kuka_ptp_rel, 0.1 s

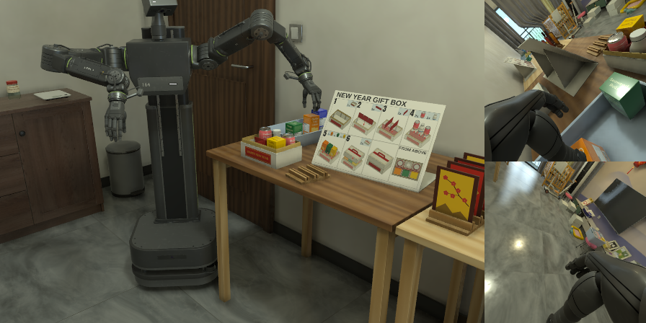R joints 101 35 -108 107 57 -67 83, 555 -90 925, 0 0 -100, 100 0 0, 81, tips 13 -10 103, 18 89 104, 3 90 105, -11 90 102, -24 88 86. L joints 133 42 97 106 102 67 53, 176 653 911, 0 0 -100, -87 -49 0, 62, tips 13 -2 105, 20 -77 105, 5 -76 105, -8 -34 55, -18 -33 50. Torso joints 668. Base. Camera 2113 290 1386, -94 3 -35, 4 100 -2

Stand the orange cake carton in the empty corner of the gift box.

R: PTP_REL {A1 -0.06, A2 0.01, A3 -0.02, A4 -0.05, A5 -0.04, A6 0.07, A7 -0.02}
L: PTP_REL {A1 2.08, A2 1.70, A3 -1.12, A4 -1.82, A5 -1.96, A6 -0.59, A7 -0.29}
L: GRIP(61.4)
